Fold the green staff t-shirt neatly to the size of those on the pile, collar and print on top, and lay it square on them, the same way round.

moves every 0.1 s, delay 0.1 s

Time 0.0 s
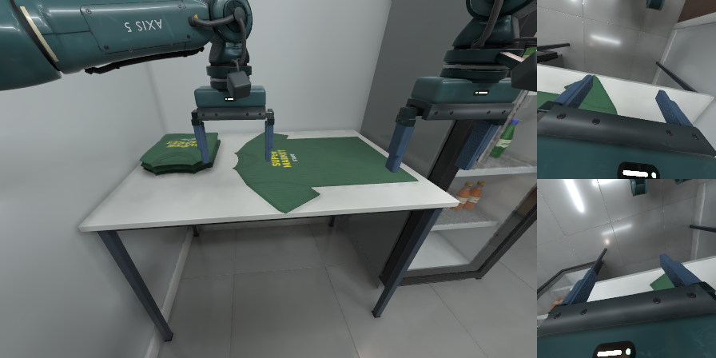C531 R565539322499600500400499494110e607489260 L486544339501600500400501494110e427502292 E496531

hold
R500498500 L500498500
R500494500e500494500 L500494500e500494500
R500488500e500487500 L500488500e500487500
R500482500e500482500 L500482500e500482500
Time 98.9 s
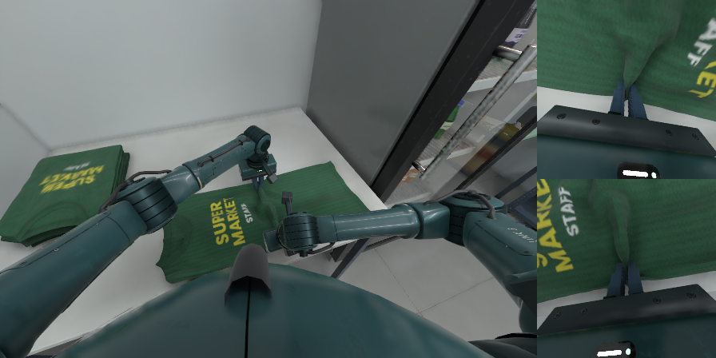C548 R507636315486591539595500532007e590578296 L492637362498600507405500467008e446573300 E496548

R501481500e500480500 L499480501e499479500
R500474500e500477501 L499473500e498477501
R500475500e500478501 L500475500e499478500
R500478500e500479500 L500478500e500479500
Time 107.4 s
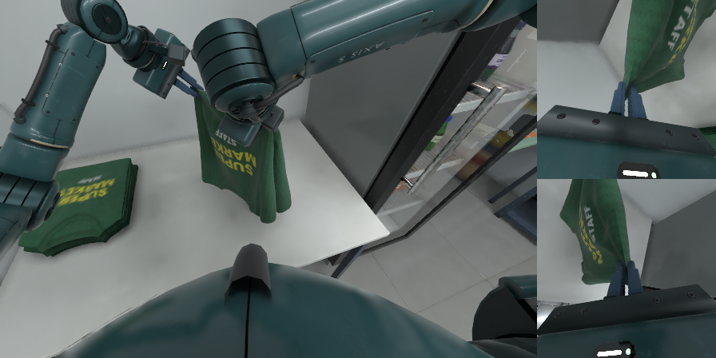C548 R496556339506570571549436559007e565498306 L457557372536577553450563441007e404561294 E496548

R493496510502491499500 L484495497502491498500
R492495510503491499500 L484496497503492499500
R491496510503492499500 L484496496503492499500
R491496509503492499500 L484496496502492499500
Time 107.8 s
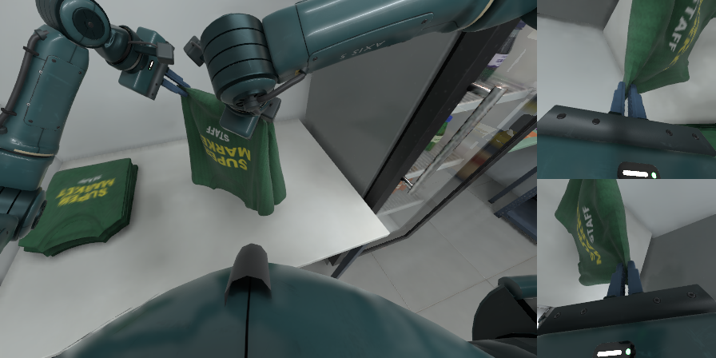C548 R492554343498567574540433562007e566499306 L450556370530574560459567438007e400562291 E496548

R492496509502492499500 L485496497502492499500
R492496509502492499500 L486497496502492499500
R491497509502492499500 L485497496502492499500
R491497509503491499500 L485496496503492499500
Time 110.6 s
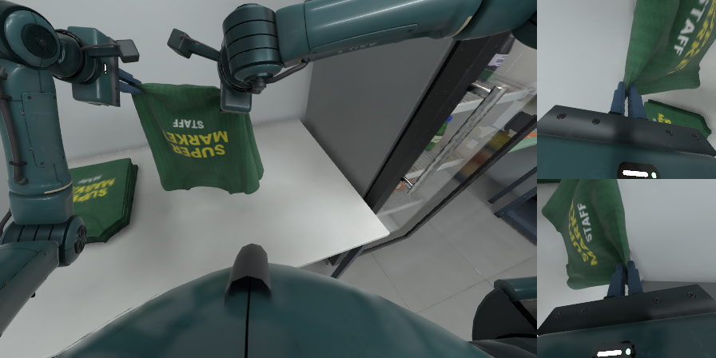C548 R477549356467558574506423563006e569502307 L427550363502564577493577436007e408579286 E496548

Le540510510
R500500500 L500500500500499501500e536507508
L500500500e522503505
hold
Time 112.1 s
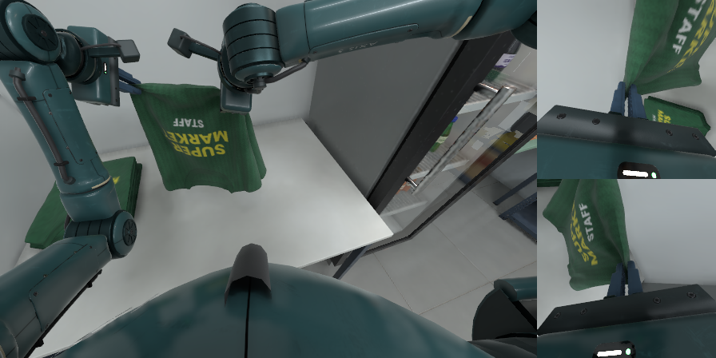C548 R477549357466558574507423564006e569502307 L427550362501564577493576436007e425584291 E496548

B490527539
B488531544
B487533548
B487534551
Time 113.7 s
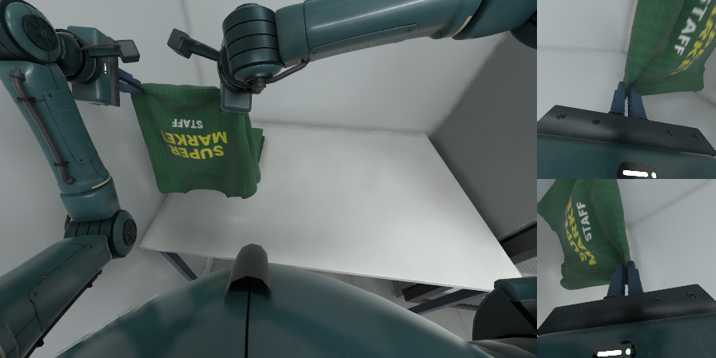C548 R478549357467558574506423563006e570502307 L427550363501564577493577436007e426584291 E496548

hold
hold
hold
hold
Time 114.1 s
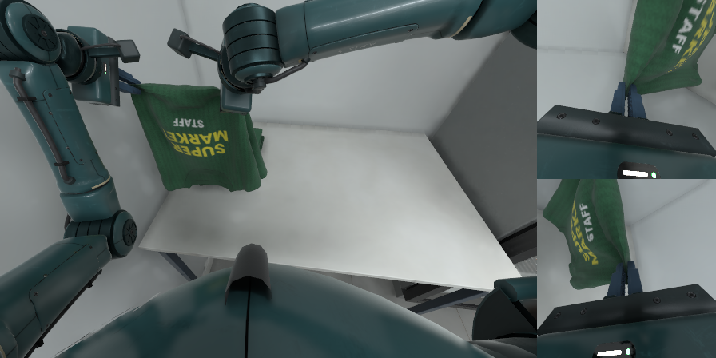C548 R477549357466558574506423563006e569502307 L427550363501564577493576436007e426584291 E496548

hold
hold
E511500
E533500
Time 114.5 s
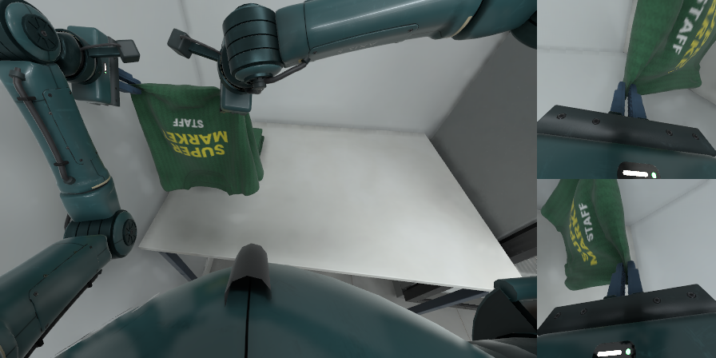C548 R477549357466558574506423563006e569502307 L427550363501564577493577436007e426584291 E496548

E553500
E557500
E540500
hold
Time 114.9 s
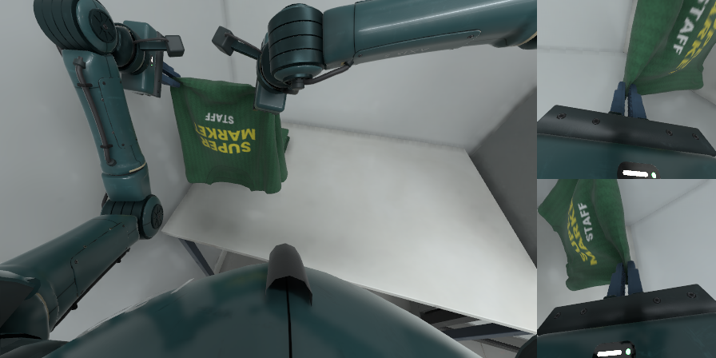C548 R500549359480558579517423561006e582502294 L451550373514564575482576438007e438584303 E506548

hold
hold
hold
hold
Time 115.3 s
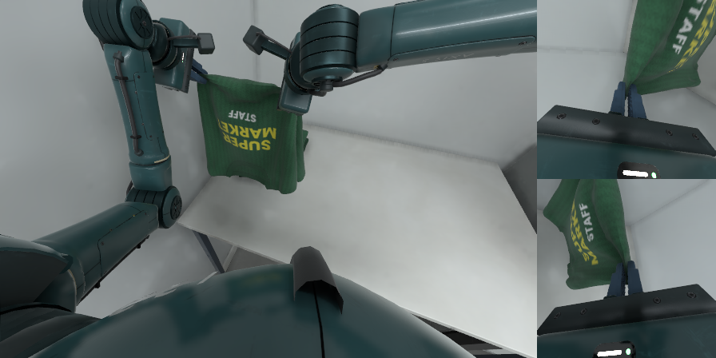C548 R509549358485558580522423560006e586502288 L461550376520564574478576440007e443584307 E510548

hold
hold
hold
hold
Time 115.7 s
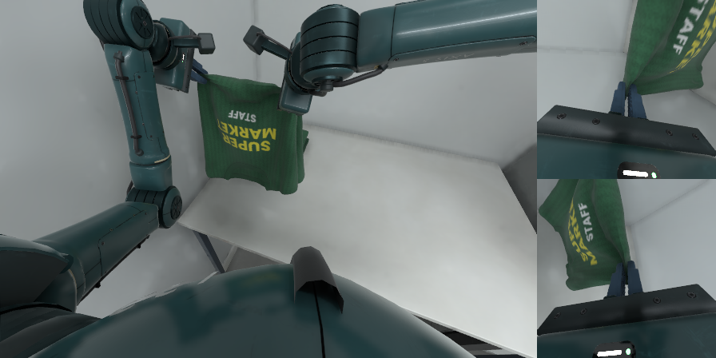C548 R509549358485558580522423560006e586502288 L462550376520564574478576440007e443584307 E510548

hold
hold
hold
hold
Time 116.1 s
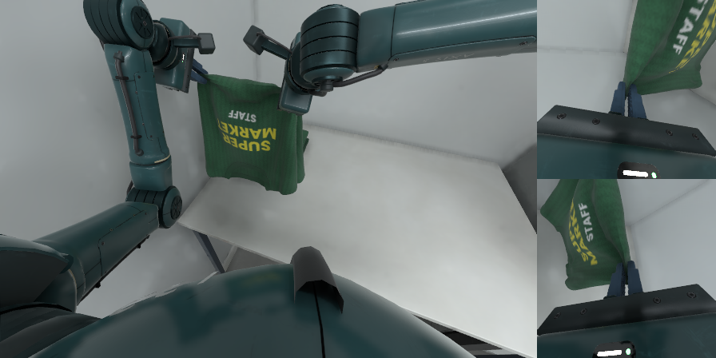C548 R509549358485558580522423560006e586502288 L462550376520564574478576440007e443584307 E510548

hold
R500501500 L500501500
R500506500e500506500 L500506500e500506500
R500515500e500515500 L500514500e500515500
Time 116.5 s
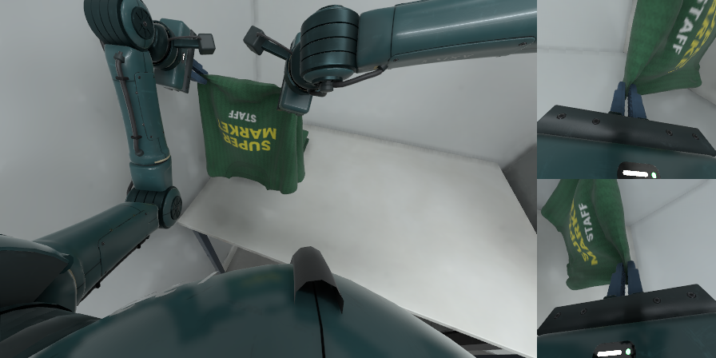C548 R509549358486558580522423560006e586502288 L462551376520564574478577440007e443584307 E510548

R500522500e500521500 L500522500e500522499
R500525500e500523501 L500526500e500525498
R500525500e500524501 L500525500e500525498
R500524499e500523501 L500523500e500523499
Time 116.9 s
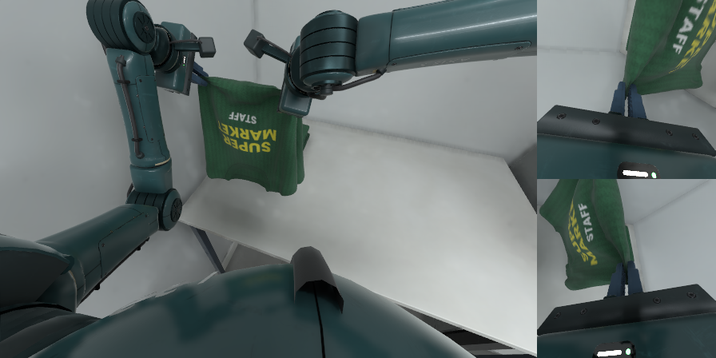C548 R509551358486558580522423560006e586502288 L462552376520564574478576440007e443583306 E510548

R500520500e500520500 L500519500e500520501
R500514500e500517498 L500514500e500515504
hold
hold
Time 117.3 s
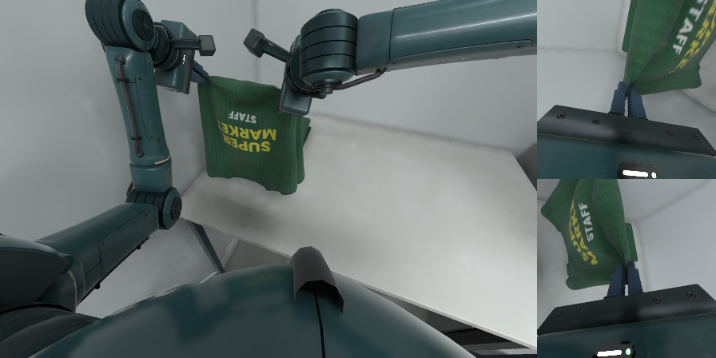C548 R509550358485558580522423560006e586502288 L462551376520564574478576439007e443583307 E510548

L500499499
hold
hold
hold
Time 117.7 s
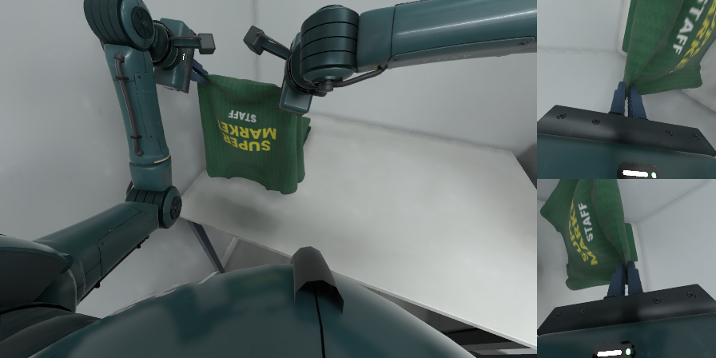C548 R509549358485558580522423560006e586502288 L462550376520564574478576440007e443584307 E510548

R499500500 L499500501
R498501502 L498501502
R496501504 L496501504
R496502506 L495502505
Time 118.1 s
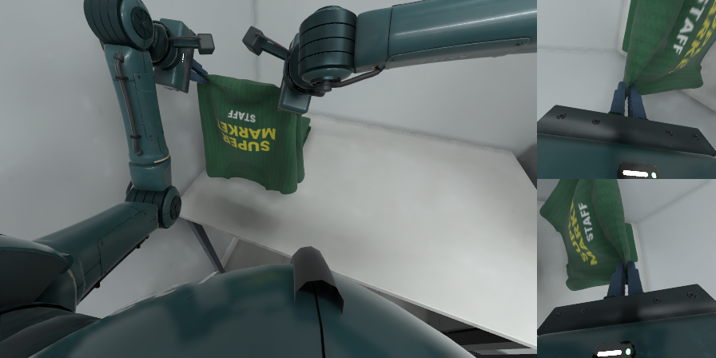C548 R508550359486558580522423560006e586502289 L461551377520564574478577440007e443584307 E510548

R496502508 L495502507
R496503509 L496502509
R497503509499500500500 L497502510
R499503510 L498502510
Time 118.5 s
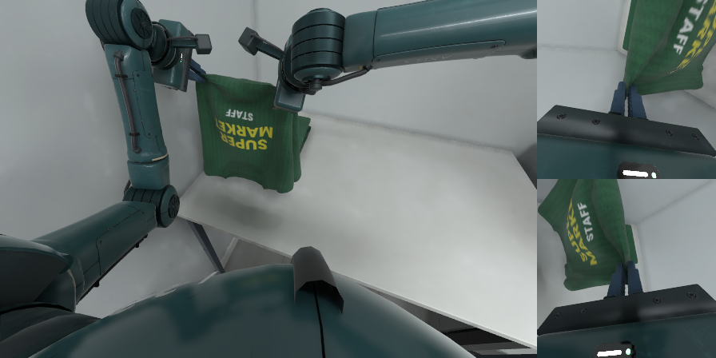C548 R506551362486558580522423560006e583504290 L459552380520564574478576440007e442583307 E510548

R501502510 L499502509
R502502511 L501502510
R503503512499500500500 L503502511499500500500
R504503513 L505502513
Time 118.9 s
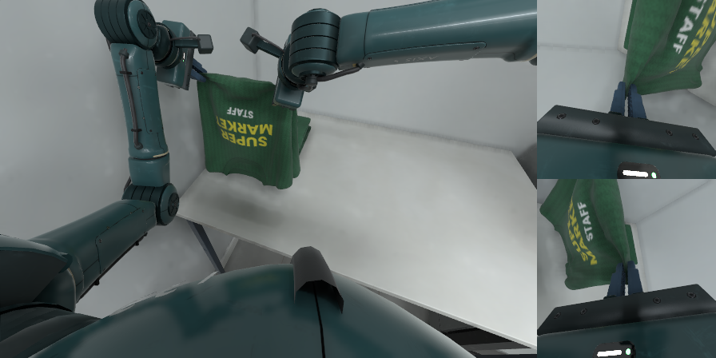C548 R507552367486559579522424561006e582505292 L459553385520565574478576439007e442583308 E510548

R506503514499500501500 L506503515
R506503515499500501500 L506503516499500501500
R506503516 L506503516
R506503516499500500500 L506503516499500500500
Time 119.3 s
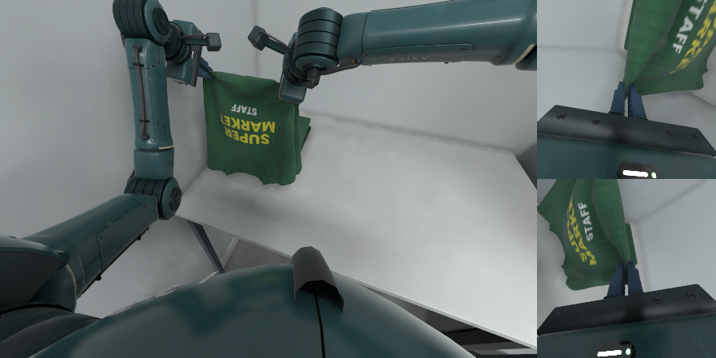C548 R509553374485560578523425562006e582508293 L462554391519566573477575438007e443580310 E510548

R506504516499500500500 L506504515
R506504515 L506504515
R506506515499500500500 L506506515
R506506515 L505506515499499501500
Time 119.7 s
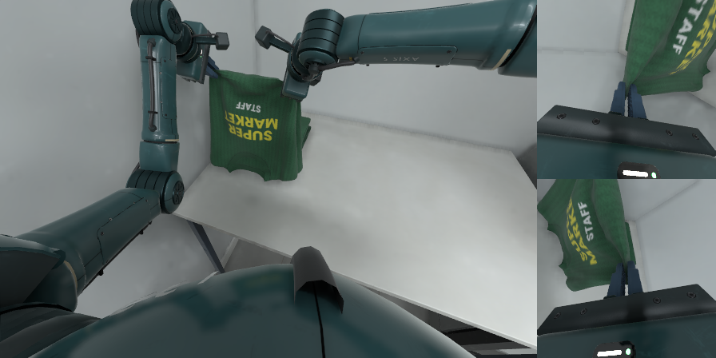C548 R512555380485561578523426563006e581511294 L464556398520567572477574437007e445577311 E510548

R506507515 L505507516
R506509515500500501500 L506508515
R506509515 L506509515
R505510516499500500500e494506503 L506509516500500500500
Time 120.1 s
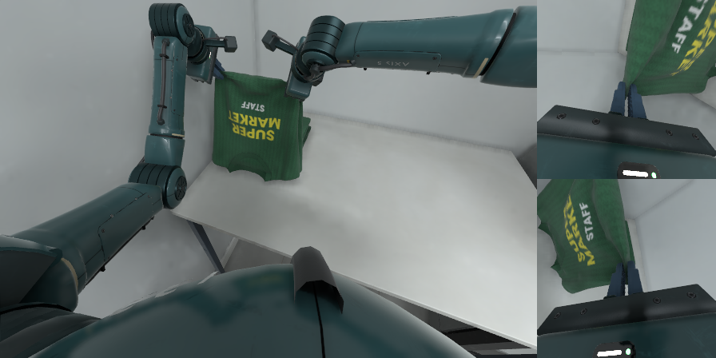C548 R515559387485562577524427564006e580514296 L467560405518568571477573436007e447575313 E510548

R506511516 L505510516
R506511515 L505512515499500500500
R506512515 L505512515
R506513516499500501500 L506512516
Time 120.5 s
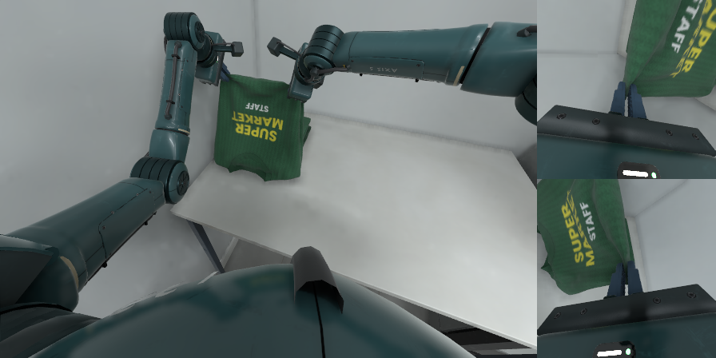C548 R517563394485563576523427564006e577518298 L469564412518569570476572435007e448572314 E510548

R506514516 L506514516500500500500
R505515516 L506515516
R505516516 L506515516499500500500
R506516516500500500500 L505516516
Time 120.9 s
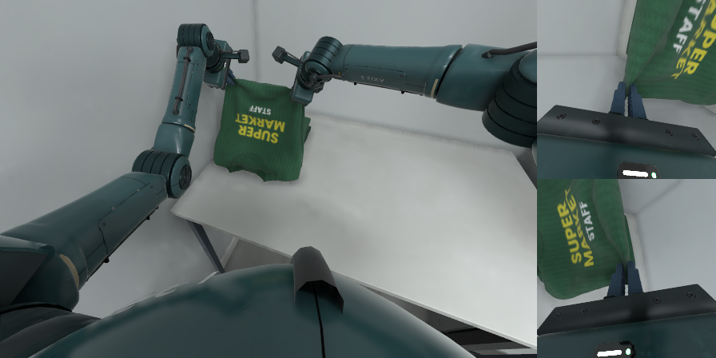C548 R519570401485563576524428565006e574524300 L472571419518569570476572435007e450569315 E510548

R506517516 L505517516
R506518516499500500500 L505518516
R505518516 L506517516500500500500
R506518516 L506518516
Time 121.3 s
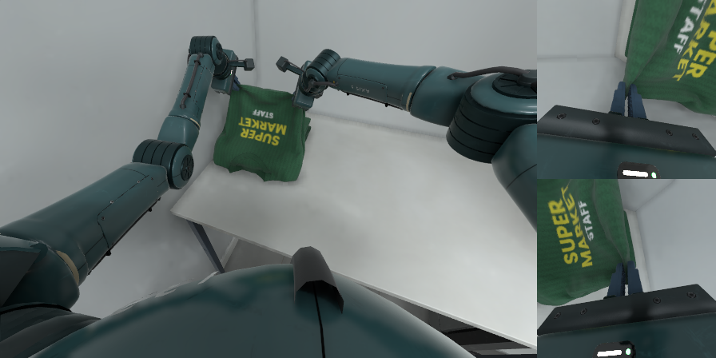C548 R522577408484564575524429566006e569531302 L474578426518570569476572434007e452565317 E510548

R506517514500500500500 L505517515
R504515513 L504515513499500500500
R503511510500500500500 L503511510
R502509506 L502508506
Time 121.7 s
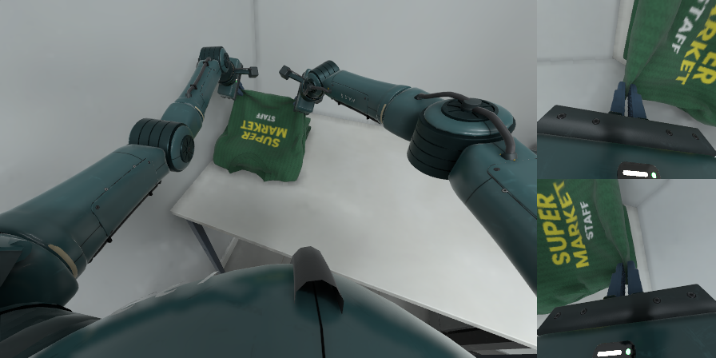C548 R524585414484565575524429566006e560539303 L477585432518571569476571434007e454555320 E510548

R502504503500500500500 L501504503
L501501501
R500500500
hold
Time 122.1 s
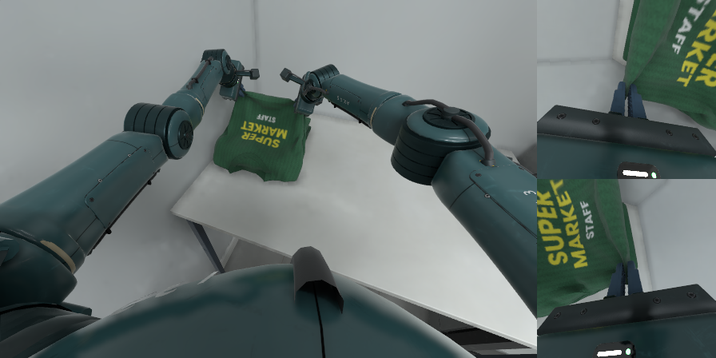C548 R525586415484565575524429566006e556542302 L477587433518570569476571434007e455549321 E510548

hold
hold
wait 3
R500500498 L499500498 B502501500
R500500496 L499500495 B504501499
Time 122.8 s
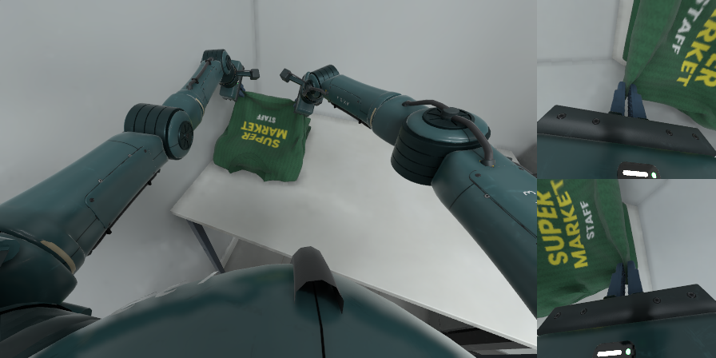C548 R525586415484565575524429566006e556542302 L477587433518570569476571434007e455549321 E510548

R499500494 L499501493500499500500 B507502498
R499500491 L499501491 B509503498
R499500489500499500500 L498500489 B510504498
R499500488 L498501487 B512505497
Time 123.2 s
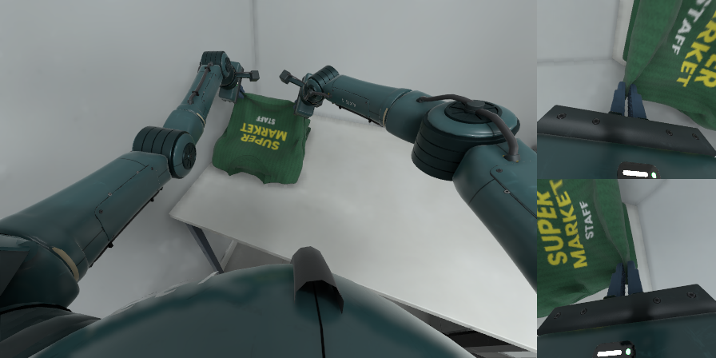C548 R524586412484564575524429566006e562540302 L477587429518570569476571434007e454559318 E510548

R499499487 L499500485500499500500 B513505496
R499501486499499500500 L499500485 B514505496
R499501485 L498501485 B514505497
R499500485 L498500485 B514506497
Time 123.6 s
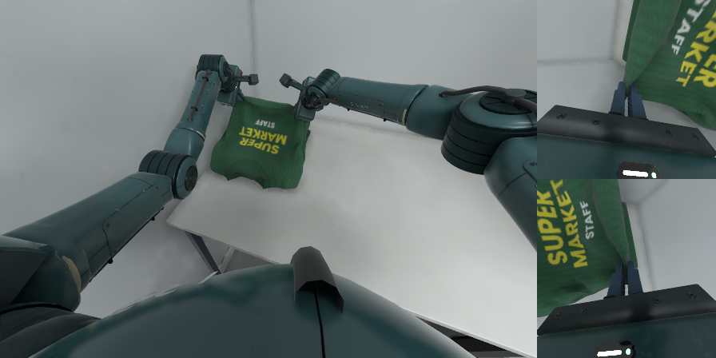C548 R524586406483565574523429567006e570536301 L476587423517570569477571433007e453569314 E510548

R498500486500499500500 L498501485500499500500 B514506497
R498499487 L498500486e495514493 B513505497
R499500488 L499500487 B512504497
R500500489 L500500489 B510504497
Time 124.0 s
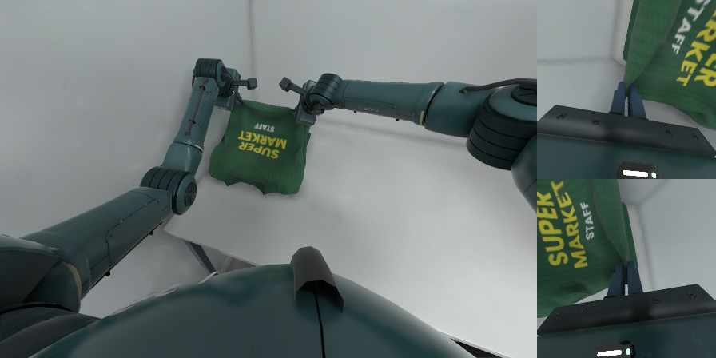C548 R523586400482565574523429567006e576533300 L475587416516570569477571433007e452577311 E510548

R499500492500499500500 L500500491 B508503498
R499500494e503495499 L499500493 B506502499
R500500495 L499500495500499500500 B504501499
hold
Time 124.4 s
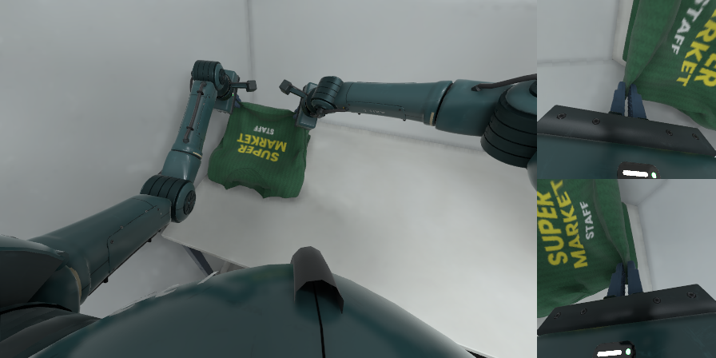C548 R523586397482564574522429567006e579531299 L475587413516570569477571433007e451580309 E510548

R500500499 L501499499 B501501500
R500499499 L500499498
R499500498 L499500498 B502501500
R500500497 L499500497 B503501499
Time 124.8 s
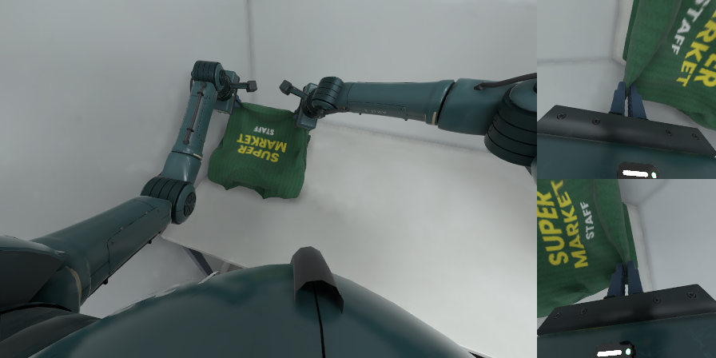C548 R523586396482565574522429567006e579530299 L475587412516570569478571433007e451581309 E510548

R500500496 L500500496 B504501499
R500500495 L500501495 B505502499
R500500495 L499500494 B506502499
R499500494 L499500493 B506502498
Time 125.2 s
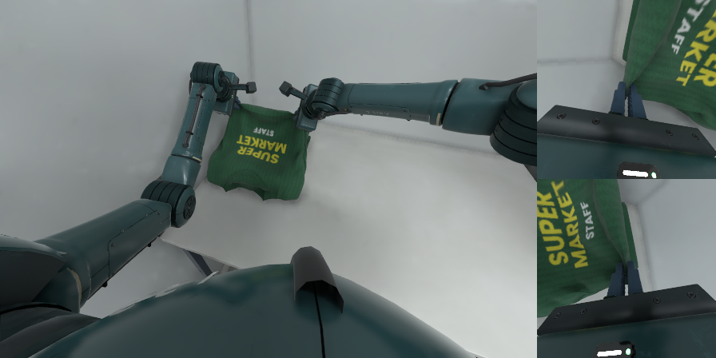C548 R523586394482564574522429567006e580530299 L474587410516570569478571433007e451582307 E510548

R499500493 L499500493 B507503498
R500500492500499500500 L500500492499499500500 B507503498
R499500492 L499501492 B508503498
R499500491 L500500490 B508503498
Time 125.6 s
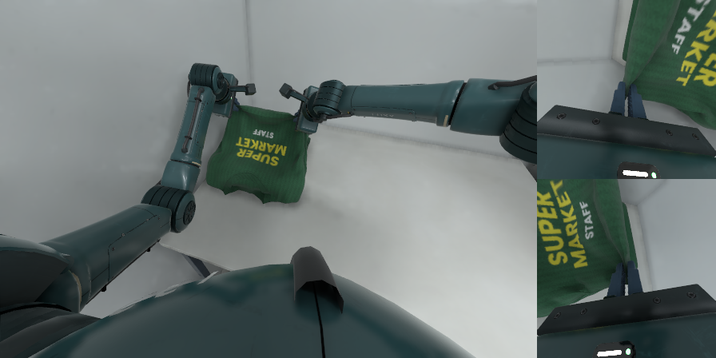C548 R522586391481565574522429567006e583529298 L474587407515571569479570432007e450585306 E510548

R499500491 L500499490 B509503498
R499501490 L499500490 B510504498
R500500490500499500500 L499501490500499500500 B510504498
R500500490 L499501489 B510504497
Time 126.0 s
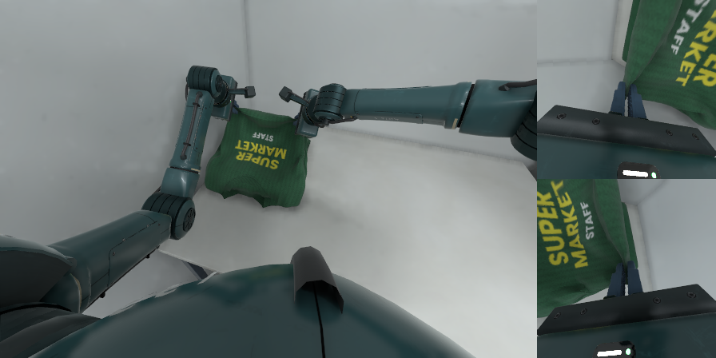C548 R522586387481565574522429567006e585529297 L474587403515571569479571432007e450587303 E510548

R499500490 L500500488 B510504497
R499500490 L499499489 B510504498
R499500490500499500500 L499501490 B510504498
R499499490 L499500489500499500500 B510503498
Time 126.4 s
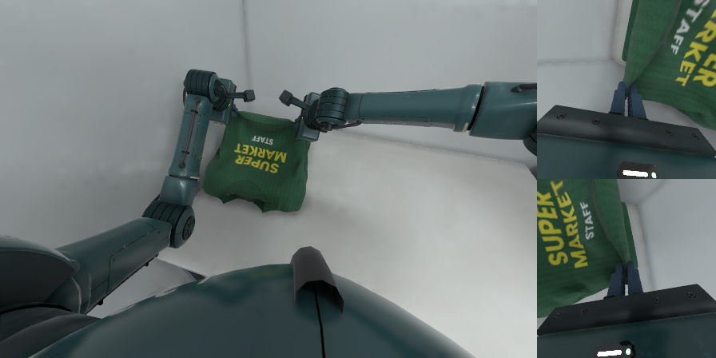C548 R522586383480564574521429567006e588528296 L473587398514571569479571432007e450591300 E510548

R500499490 L500500489 B510503497
R500500490e503495498 L500500489 B510504497
R499500491499499500500e503495498 L499500490 B509504498
R498500491 L498501490 B509504498
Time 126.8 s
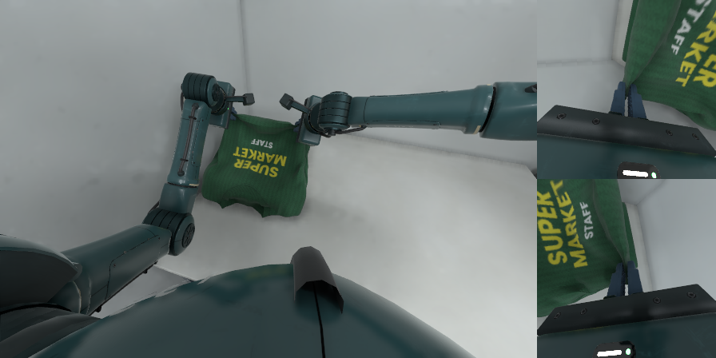C548 R521586378480564574521429567006e590527294 L473587393514571569480571432007e449593298 E510548

R499501491 L499500491500499500500 B508503498
R501501492 L500500491 B508503498
R500500492 L500500492e496504496 B507503498
R499500493500499500500 L500500493 B507503498
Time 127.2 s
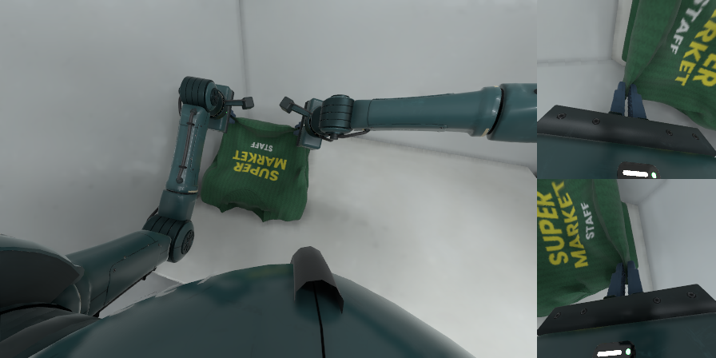C548 R521586375479565573520430568006e592527294 L472587389513571570480571432007e449596295 E510548

R499500494 L499500493 B506502499
R500500495 L500500494 B506502499
R500500495 L500500495 B505501499
R500500496 L500500496 B504501499
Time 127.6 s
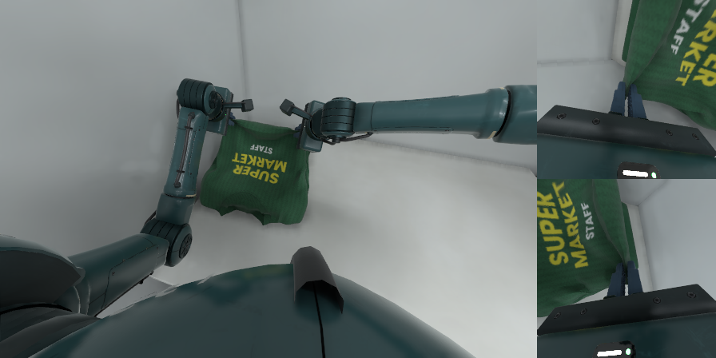C548 R521586372479565573520430568006e593527293 L472587386513571570480571432007e448597294 E510548

R500500497 L500500497 B503501499
L500499498
R500500499 L499500499
L500500499
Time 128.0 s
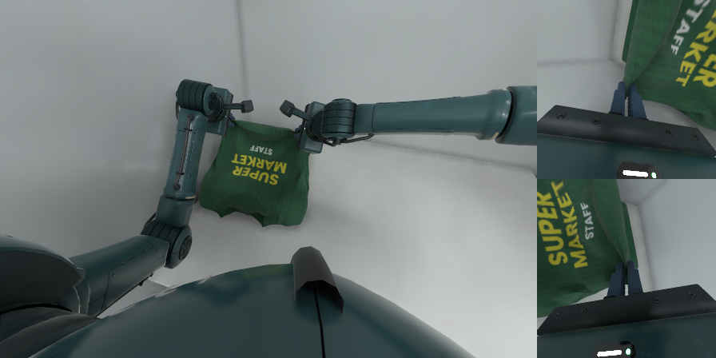C548 R521586371479565573520430568006e594527293 L472587385513571569480571432007e448597294 E510548

hold
hold
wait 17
R500499500
Re500501499 L500499500e501503503
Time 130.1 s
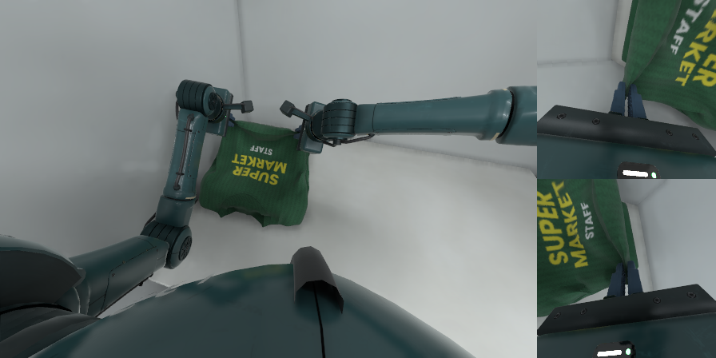C548 R521586371479565573520430568006e594527293 L472587385513571569480571432007e448598294 E510548

Re501503499 Le501505506
Re501505498 Le502507507
Re501505498 Le502508508
Re501506497 Le502509509
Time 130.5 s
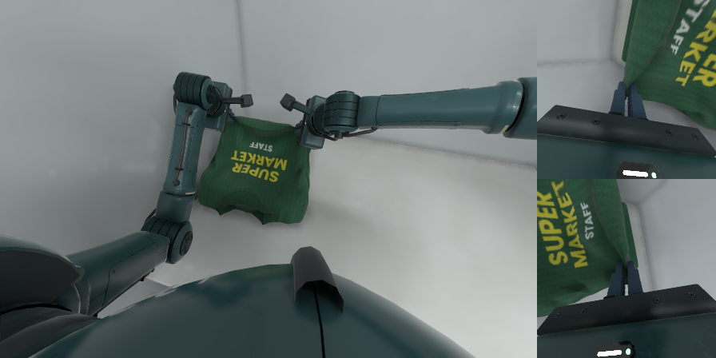C548 R521582371479565573520430568006e594524293 L472583385513571570480571432007e448595295 E510548

R500499500e501507497 Le502509511
Re501508497 Le502509511
Re500508497 Le503509511
Re500508497 Le503509510
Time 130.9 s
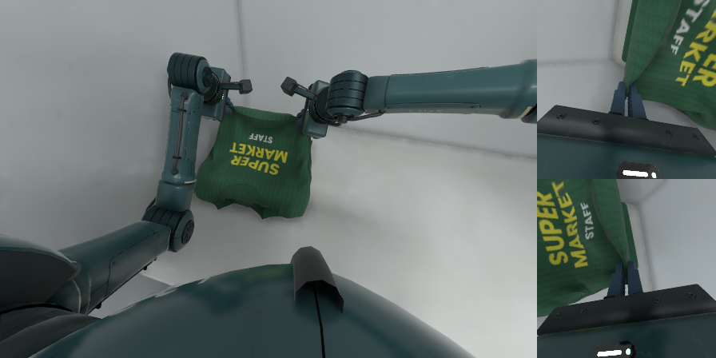C548 R521573371479565573520430568006e594519291 L472574385513571569480571432007e449591300 E510548

R500500500e500509497 L500500499e502508510
Re500508497 L500500499e502507508
Re500506498 Le502506507
hold
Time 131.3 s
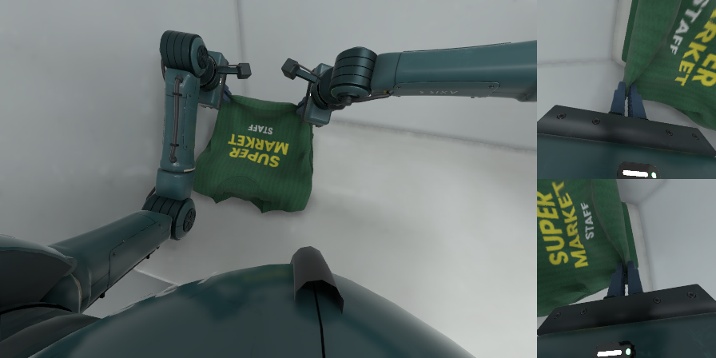C548 R521566371479565573520430568006e594515290 L472567385513571570480571432007e450587304 E510548

R500501500e500503499 L500501500e500503503
hold
hold
hold
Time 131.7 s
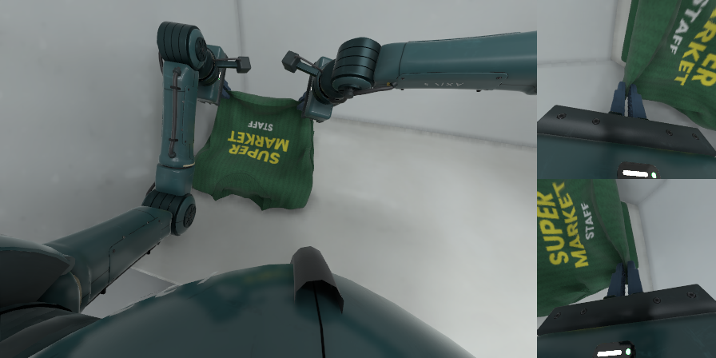C548 R521563371479565573520430568006e594514289 L472564385513571569480570432007e450586305 E510548

L500500500
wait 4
L500500501
R501501502 L501501503
R502502505 L501502505
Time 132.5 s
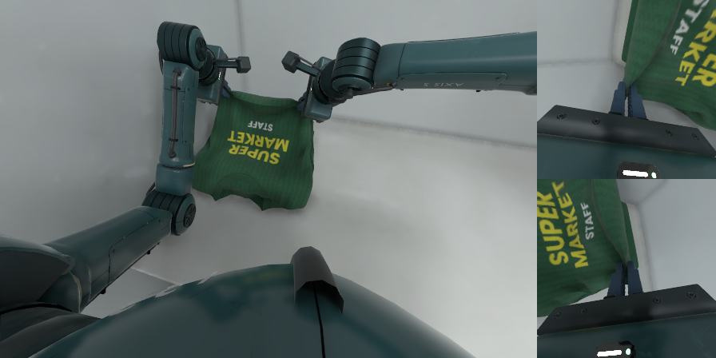C548 R521564371479565573520430568006e594514289 L472564385513571569480571432007e450586305 E510548

R503504509 L502504508
R504506512 L503506511
R504507514 L505507514
R505508515 L505507516
